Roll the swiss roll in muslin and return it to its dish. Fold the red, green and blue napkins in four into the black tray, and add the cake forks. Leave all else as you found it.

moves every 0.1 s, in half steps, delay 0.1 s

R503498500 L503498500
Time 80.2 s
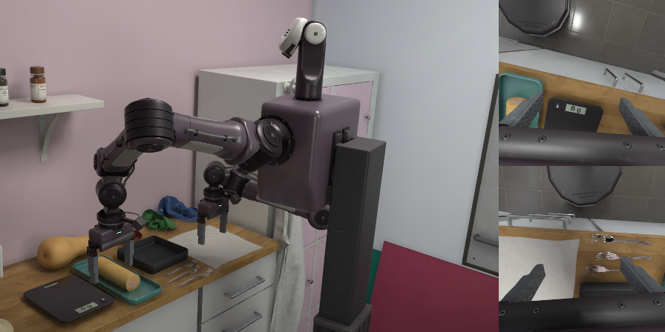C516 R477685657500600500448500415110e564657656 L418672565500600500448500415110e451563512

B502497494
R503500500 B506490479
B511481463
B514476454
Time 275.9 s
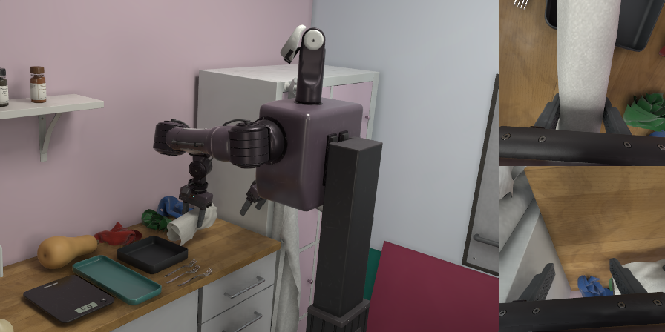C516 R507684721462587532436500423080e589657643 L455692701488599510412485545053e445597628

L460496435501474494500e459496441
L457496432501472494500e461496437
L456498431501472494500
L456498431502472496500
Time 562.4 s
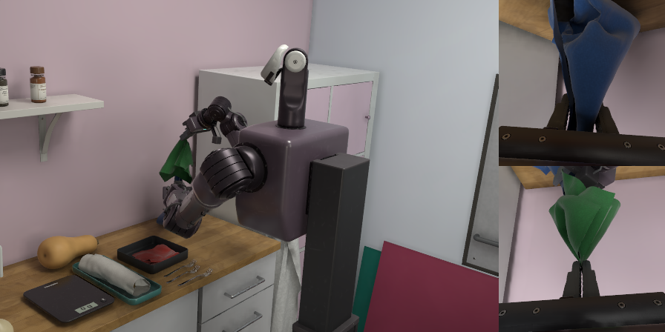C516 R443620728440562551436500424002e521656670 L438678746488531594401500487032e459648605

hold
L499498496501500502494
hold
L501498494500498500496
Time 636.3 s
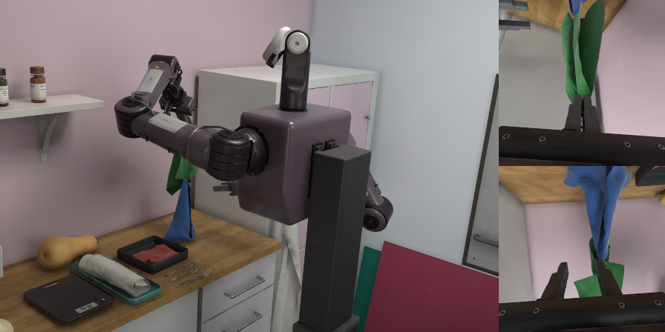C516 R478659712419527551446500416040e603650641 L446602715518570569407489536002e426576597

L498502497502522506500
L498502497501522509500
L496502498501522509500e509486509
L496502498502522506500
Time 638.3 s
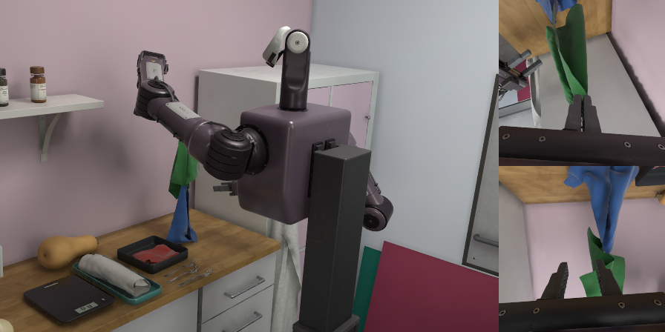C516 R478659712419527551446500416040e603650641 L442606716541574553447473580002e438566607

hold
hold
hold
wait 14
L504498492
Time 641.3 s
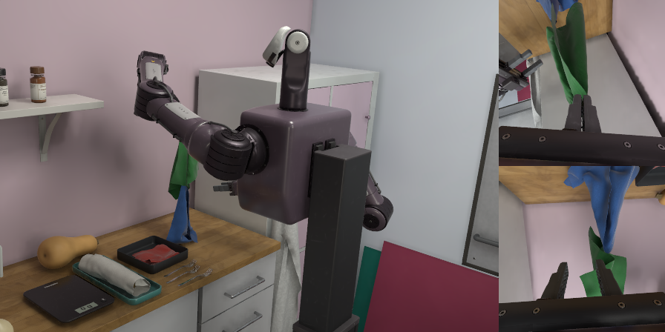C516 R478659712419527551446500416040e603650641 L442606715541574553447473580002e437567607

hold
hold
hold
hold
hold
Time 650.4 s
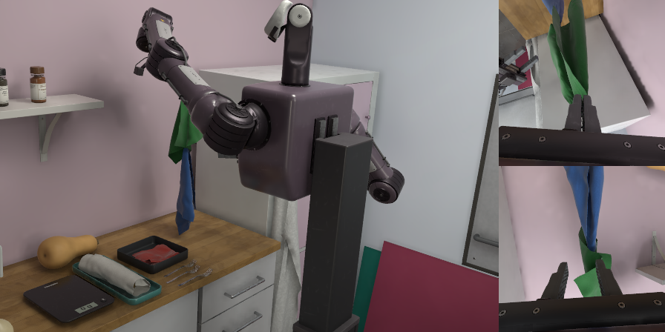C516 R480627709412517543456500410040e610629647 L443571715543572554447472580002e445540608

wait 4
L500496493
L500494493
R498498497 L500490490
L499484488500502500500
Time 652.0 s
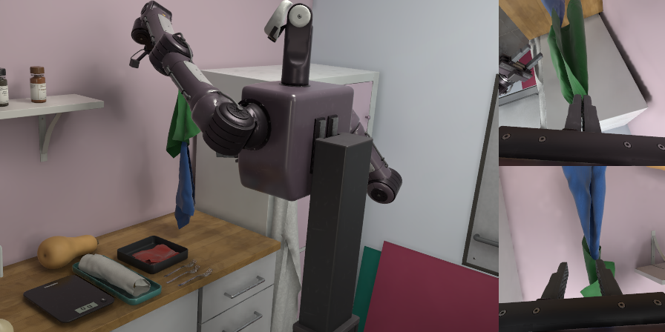C516 R478627709411517542457500410040e609629649 L440565713545572553449472581002e448536608

R498496497 L496498483500504500500
R498496497500498500500 L495498482500504500500
R497496495 L493500480500504500500
R497496495502498499500 L493500480500504500500
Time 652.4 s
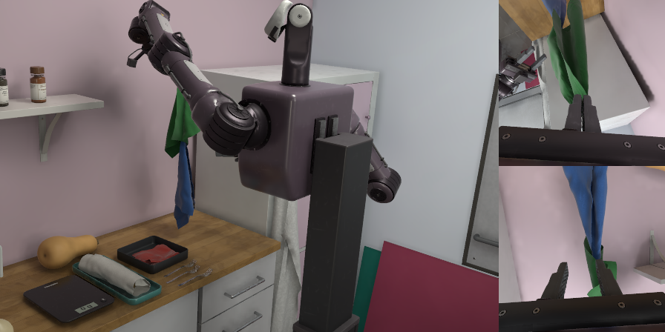C516 R478626710410517541459500409040e609630650 L439565710546572551452472583002e447536607

R498496494 L492498479500506500500
R499494491500496500500 L492498479500506500500
R498494490 L494500477500506500500
R495492489500496500500 L494500477502506499500
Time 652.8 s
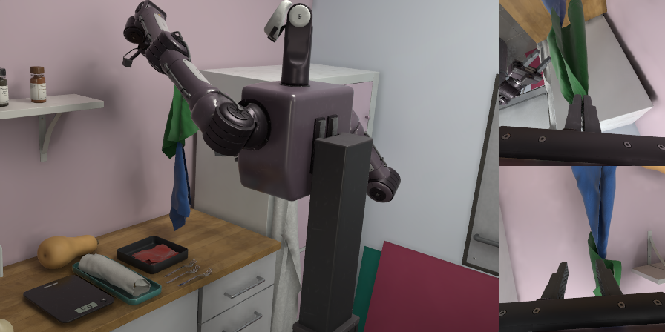C516 R477625709409518539461500408040e609629652 L437565707549572549455472585002e445535605

R494492487500494500500 L490500475502506499500
R492492486500492500500 L490500475500506500500
R492492486501492502500 L492498474500506500500
R491490484501492502500 L494498475500508500500
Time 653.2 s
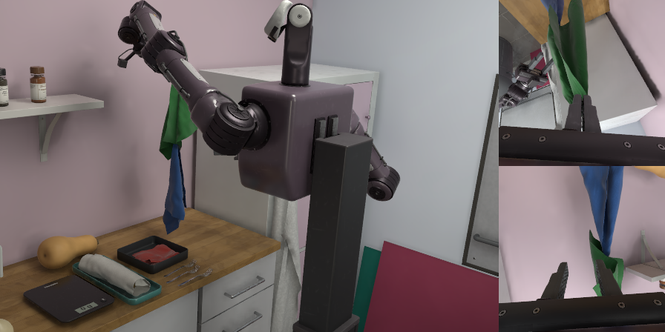C516 R475624707408518535464500407040e609629654 L435565703551572548459472587002e444534603

R492488481500490500500 L492498474500508500500
R491488480500490500500 L490498472500506500500
R489488481500490500500 L490500472500506500500
R488488479500490500500 L490500472500508500500
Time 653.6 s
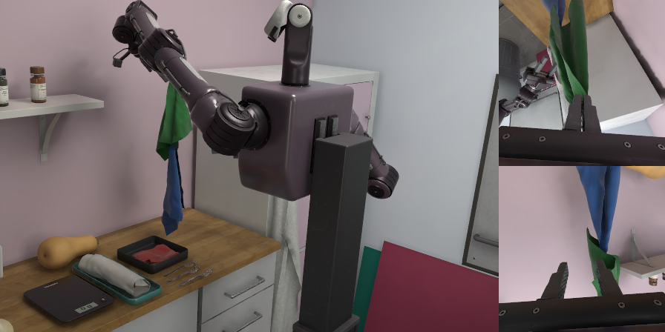C516 R473622703405517528472500404040e608628658 L432565698553572544464472589002e442533600

R487486478502488499500 L492500474500508500500
R487486478500488500500 L492498474500506500500
R488486479500488500500 L490498475500506500500
R488488476500488500500 L492498474500508500500
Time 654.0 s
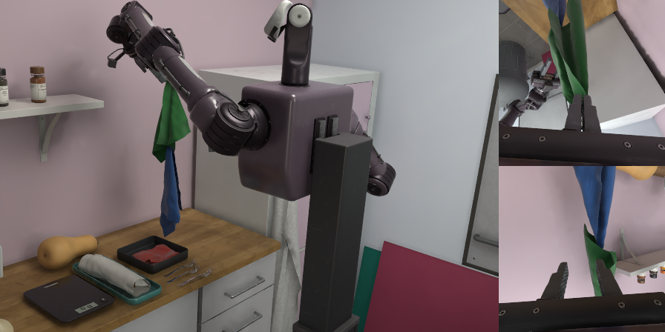C516 R470620700404517521479500402040e607628662 L430565694555572542468472591002e441532598

R488488476500488500500 L492500474500506500500
R486486476500486500500 L493500476500506500500
R486486476500486500500 L491498477501506502500
R487486478500488500500 L492498479500506500500
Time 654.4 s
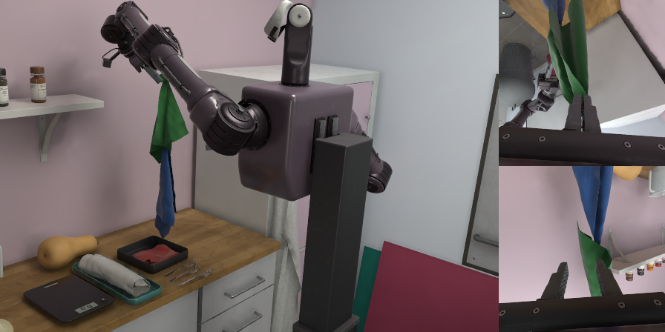C516 R467617695402517511489500401040e605627667 L428565690557572539472472592002e440531596

R488486476500488500500 L494500477500506500500
R488488476500488500500 L494498477502506499500
R489488478501488502500 L492498479502506499500
R489488478501488502500 L493500480500506500500
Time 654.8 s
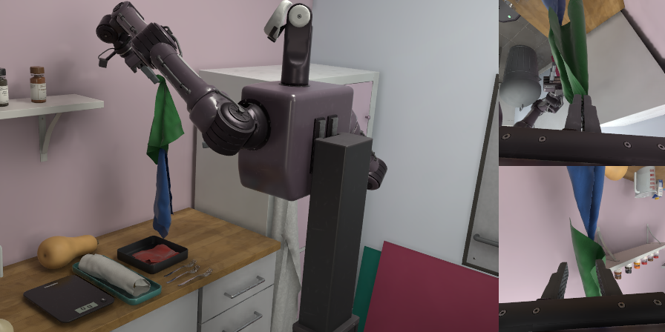C516 R464614691402517501499500400040e602627674 L426564685559572536477472593002e439530594

R489488478500490500500 L497500482
R491488480502490499500 L497500482500504500500
R492488481502490499500 L497498485
R492490481500490500500 L496498488500502500500
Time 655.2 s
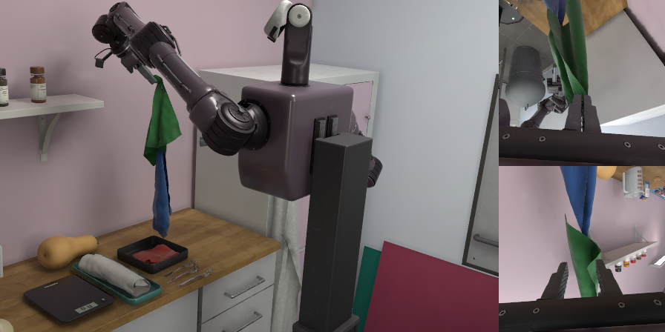C516 R462612687402517494506501400040e600626677 L424565683560572534480472594002e438529593

R493492483500492500500 L496498488500502500500
R494490485500492500500 L499500488
R494492485500492500500 L500500490500502500500
R495492486500494500500 L501498492
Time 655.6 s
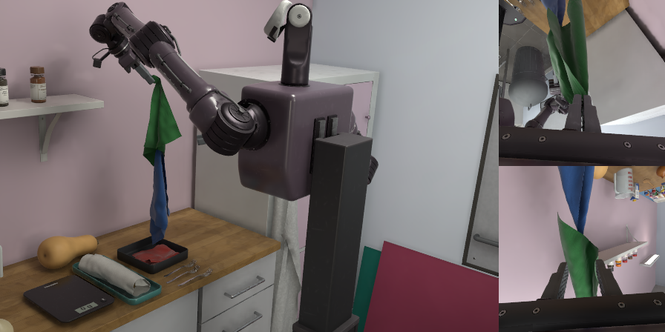C516 R460610684402517487514500401040e596626681 L423565681561572533481472594002e438529592

R495492489500496500500
R496494491500496500500
hold
R501498494
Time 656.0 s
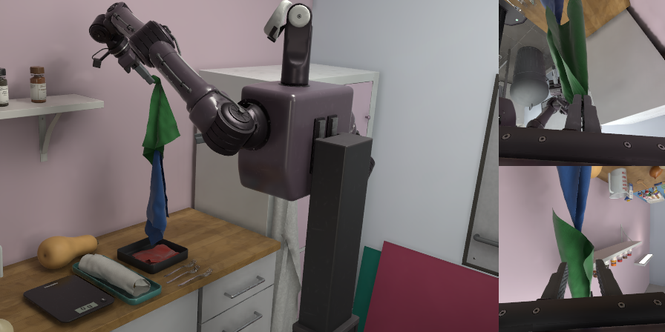C516 R458609682403517483517500401040e595626683 L423565681561572533482472594002e438529592

hold
hold
hold
hold
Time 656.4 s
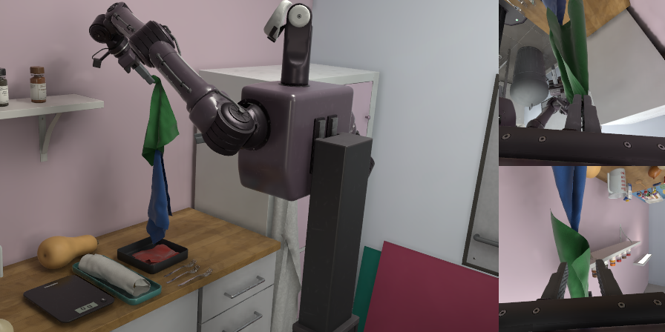C516 R458609682403517483517500401040e595626683 L423565681561572533482472594002e438529592

hold
hold
hold
hold
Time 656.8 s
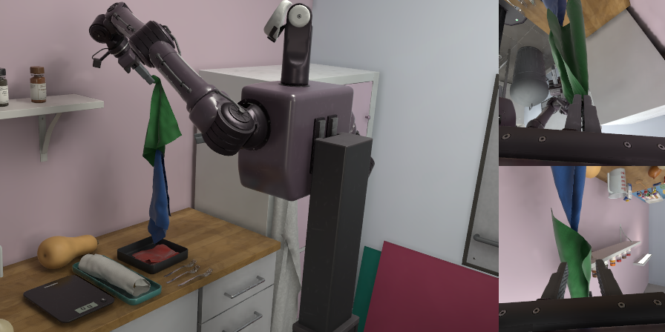C516 R458609682403517483517500401040e595626683 L423565681561572533482472594002e438529592

hold
hold
hold
hold
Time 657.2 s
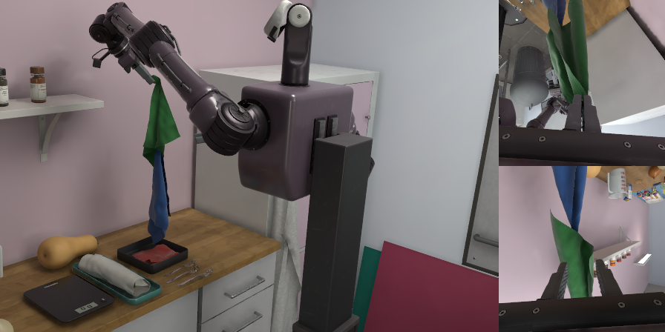C516 R458609682403517483517500401040e595626683 L423565681561572533482472594002e438529592

hold
hold
hold
hold
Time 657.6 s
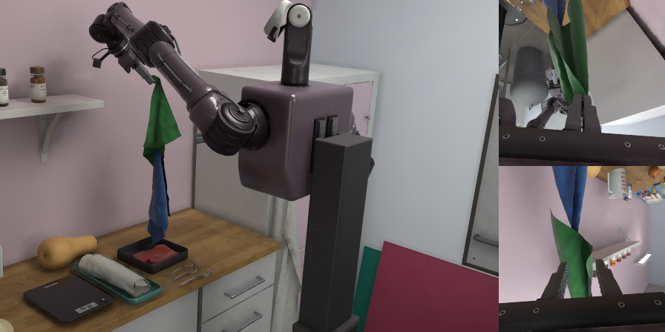C516 R458609682403517483517500401040e595626683 L423565681561572533482472594002e438529592

hold
hold
hold
hold
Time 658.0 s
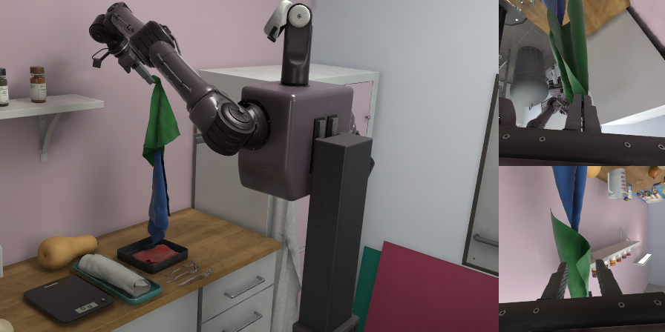C516 R458609682403517483517500401040e595626683 L423565681561572533482472594002e438529592

hold
R497496495
R490494497
R483490497
R479486498
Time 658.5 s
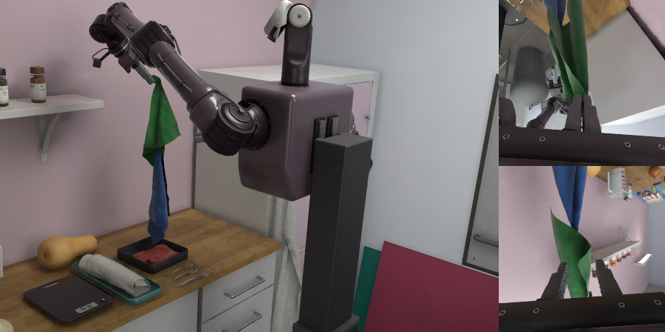C516 R457608682403517483517500401040e594626684 L424564681561572533482472594002e438529592

R475486496
R475486496
R475488496
R477490494
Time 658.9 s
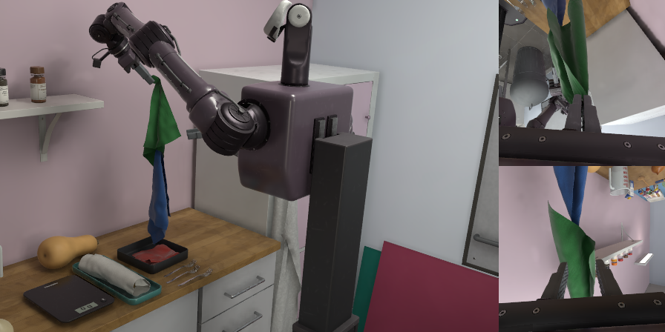C516 R450605682403517483517500401040e585627688 L423565681561572533482472594002e438529592

R479494495
R481496494
R480496492
R478498493
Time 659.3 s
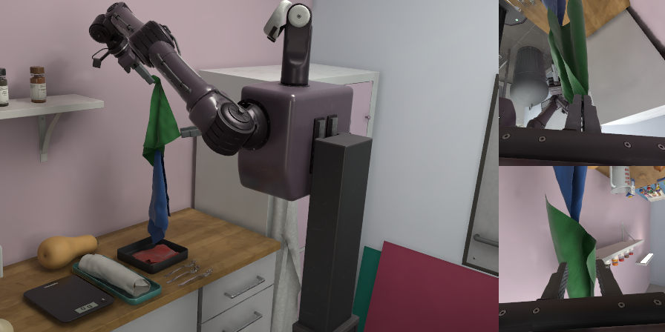C516 R445605681403517483517500401040e579628689 L423564681561572533482472594002e438529592

R478498493
R480498492
R484498494
R488498494
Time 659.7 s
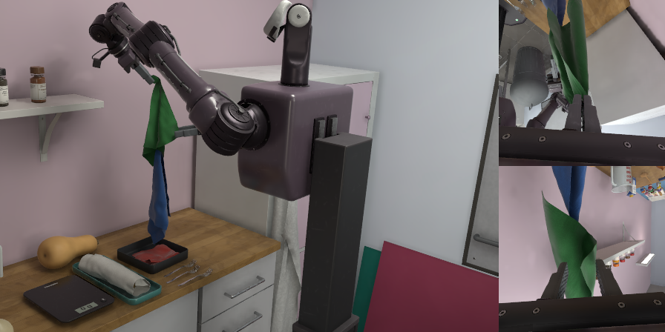C516 R441605680403518483517500401040e575629689 L423565681561572533482472594002e438529592

R491498494
R495498496
hold
hold
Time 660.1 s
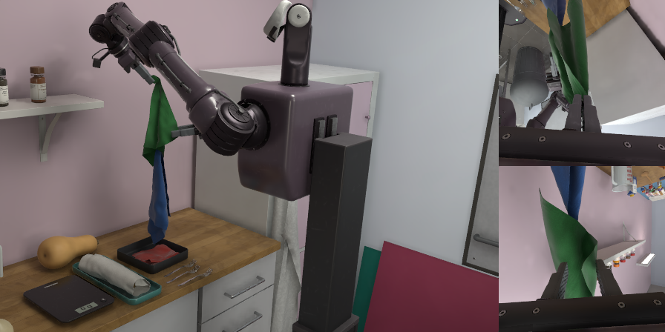C516 R439604680403518483517500401040e572630689 L423564681561572533482472594002e438529592

R502498496500500500496
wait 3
R500500497
hold
hold
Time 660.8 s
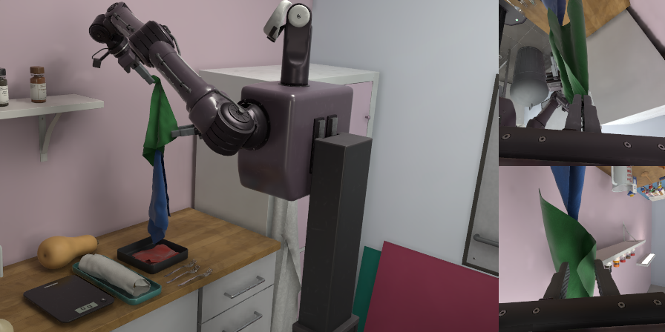C516 R439605680403518483517500401036e572630689 L423565681561572533482472594002e438529592

R502498496500500500495
hold
hold
R500498497501500502496
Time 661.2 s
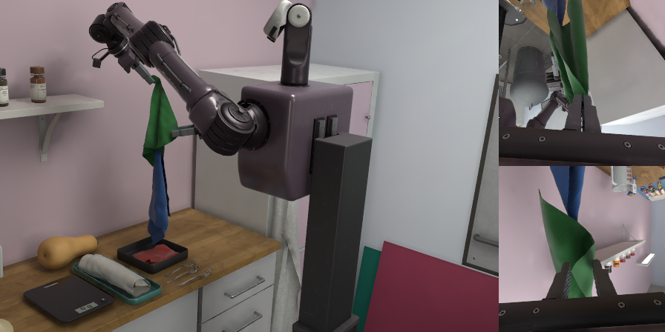C516 R439605680403518483517500401031e572630689 L423565681561572533482472594002e438529592

hold
hold
R502498496
R501498494500500500493
hold
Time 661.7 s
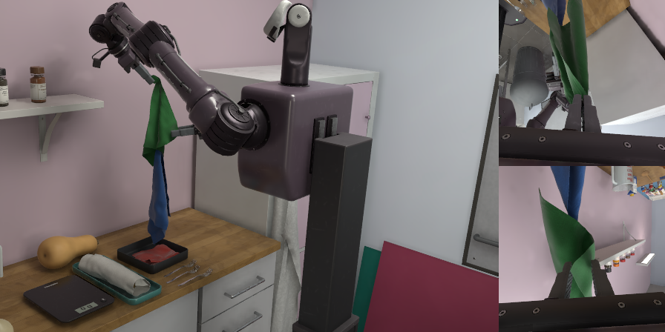C516 R439605680403517483517500401027e572630689 L423565681561572533482472594002e438529592

R502498496
hold
R502500496500500500497
hold
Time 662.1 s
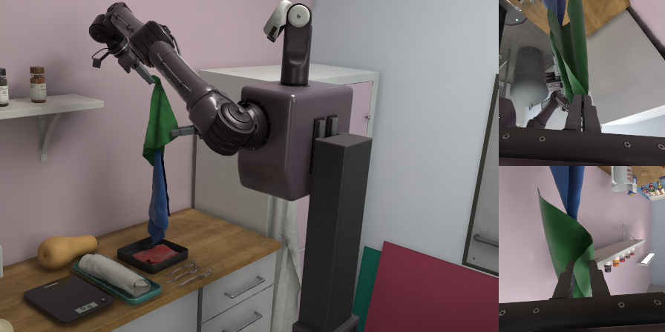C516 R439604679403517483517500401017e572630689 L423565681561572533482472594002e438529592

hold
R502498496
R502498496500500500495
hold
hold
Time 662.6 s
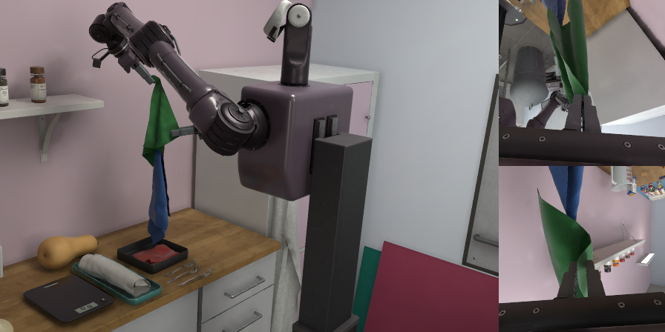C516 R439605679403517483517500401012e573630689 L423565681561572533482472594002e438529592

hold
R501498494500500500496
hold
R502498496500500500497
hold
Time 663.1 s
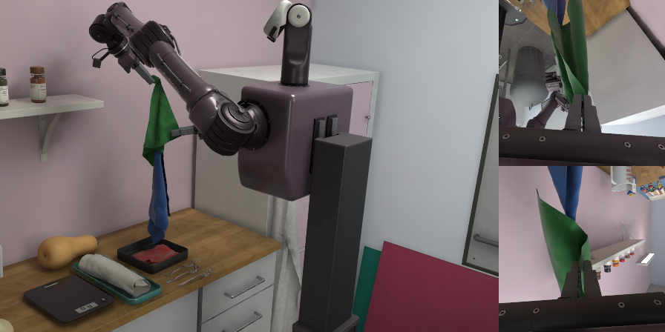C516 R439604679403517483517500401002e573630689 L423565681561572533482472594002e438529592

hold
R500500497
hold
R500498497500500500504
hold
R502498496
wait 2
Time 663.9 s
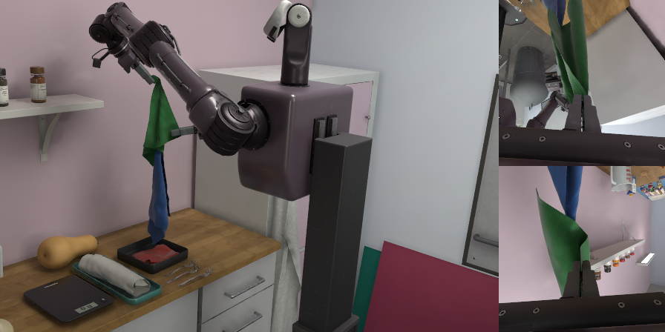C516 R439605679403517483517500401002e572630689 L423565681561572533482472594002e438529592

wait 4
L502498496
R502498499 L503498498501498502500
R504498502502502499500 L504498502501496502500
R505498504502504499500 L505498504502496499500
R503498505500506500500 L507500503502494499500
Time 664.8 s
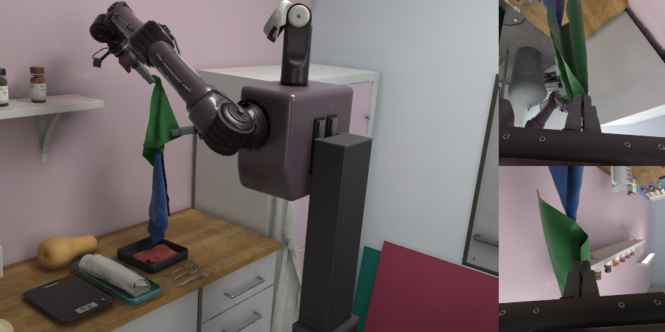C516 R439605679403517484517500401002e573630689 L423564681560572534481472594002e438529592

R505500507500506500500 L506498505501492502500
R505498507500506500500 L506496505501492502500
R506498508500506500500 L507498507501492502500
R507498510501506502500 L509500509503490500500
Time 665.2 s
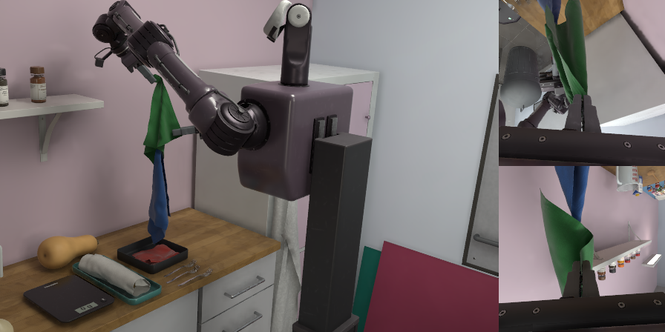C516 R440605681402518488512500401002e574630689 L424564684558572538476471593002e438529591

R508498511501508502500 L509500513503490500500
R509498516502510499500 L510500515503490500500e499512516
R511500519502510499500 L514500520503488500500
R512500521503510500500 L514500524503486500500
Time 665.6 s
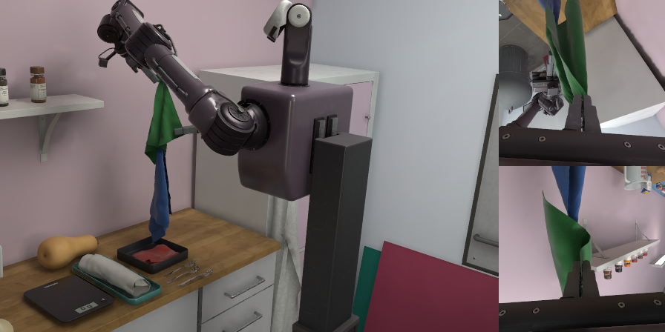C516 R441604685402518494506501400002e576630688 L426564687555572543469469590002e437530591

R513498522504512499500 L516500526506486501500
R513498525504512499500 L518498526506484501500
R514498527504512499500 L518500526506484501500
R515498528504514499500 L518500529506484501500
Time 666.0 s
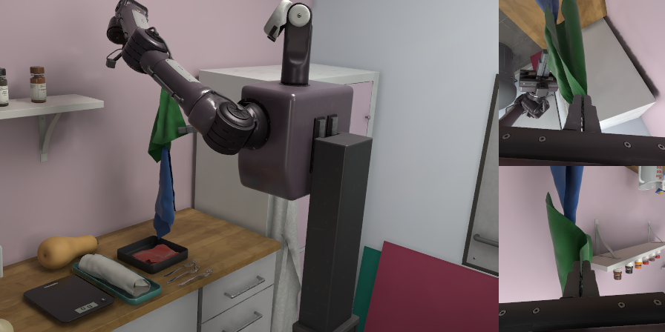C516 R444604691402518502498503400002e579630687 L429564694549571551459467585002e434534591

R516498530504514499500 L519500533507482500500
R516498533506514498500 L520498535508482501500
R516498530506514498500 L519498533507482503500
R516498530507516500500 L520498535506482501500
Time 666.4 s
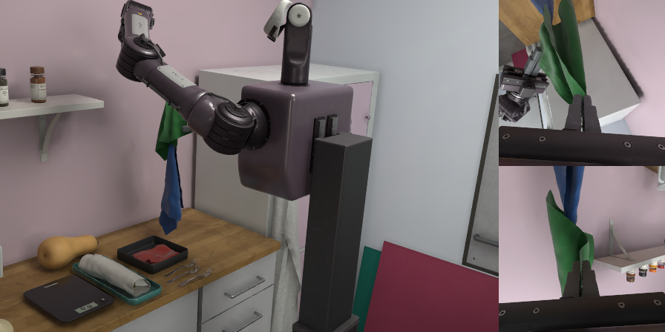C516 R447604698403519513488507401002e582629686 L433564702541568560449462578002e430539590

R517498532507514500500 L520500535507484500500
R517500532506514498500 L519498533508484501500
R516500530506514498500 L517498532508482501500
R515498528506514498500 L516498530507484500500
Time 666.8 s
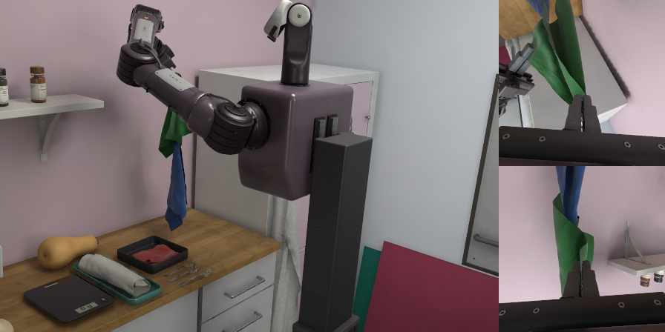C516 R451605707405519526476512404002e586628685 L437564712531565569439458567002e429543592

R514496527504512499500 L515500528507486500500
R513498525503512498500 L514500527506486501500
R514500524505512497500 L513500525504486499500
R513500522505510497500 L510500525504486499500
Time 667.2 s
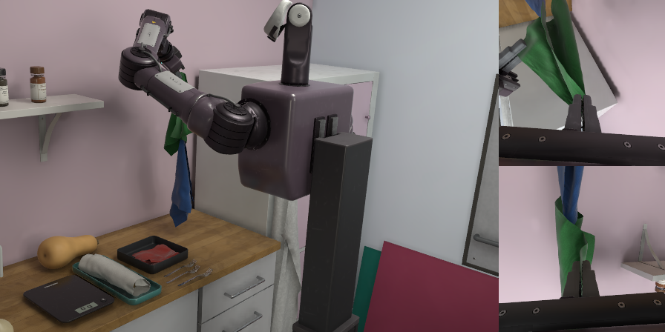C516 R454604712408519534469516406002e587628685 L440565718524563574433455559002e430544595

R513500522505510497500 L509500523506488501500
R512500524507510495500 L512502524507488500500
R512500524508510497500 L510504525506486498500
R513502525508510497500 L510504525504486499500
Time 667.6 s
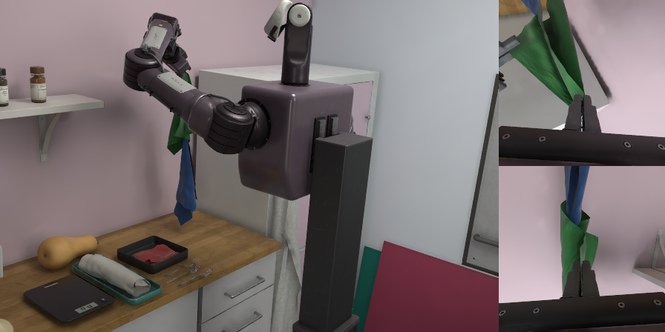C516 R457605718411520542462520410002e588628685 L442565725516560579427454550002e432546598

R514502524508512494500 L510504525506488501500
R514502524508510494500 L511504526507488500500
R513502522507510495500 L509504523506488498500
R511502519507510495500 L508504521504488499500
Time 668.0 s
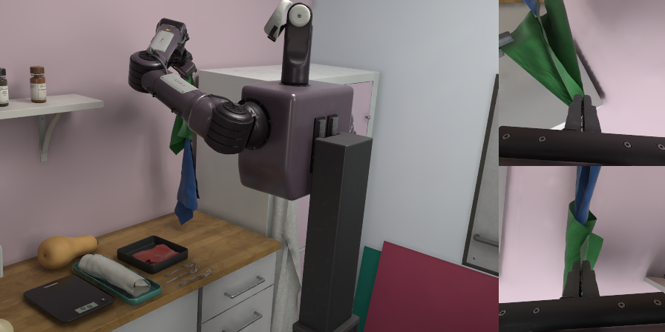C516 R459606725416520549456527414002e589627685 L444567732509557582423452541002e434547602

R510502515507508495500 L505504518504490499500
R509502513505506497500 L505504514504492499500
R508502511503506498500 L504502509504492499500
R505502507503504498500 L505500507
